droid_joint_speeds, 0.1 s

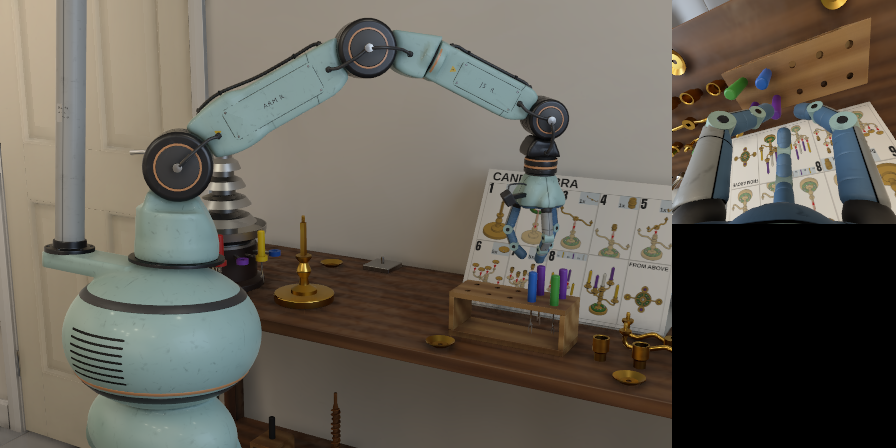R joints 52 50 64 5 64 -96, 389 -501 169, -1 2 -100, 74 67 0, 28, tips 0 -22 147, 19 11 147, -19 11 146. Torso joints 304. Base. Camera -1218 -1047 626, 83 50 -24, 52 -85 0

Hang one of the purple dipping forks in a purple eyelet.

[0.02, 0.10, -0.17, 0.00, 0.08, -0.01, 0.81, 0.000, 0.000, 0.000, 0.000, 0.000, 0.000, 0.000, 0.000, 0.000, 0.000, 0.000, 0.000, 0.00]
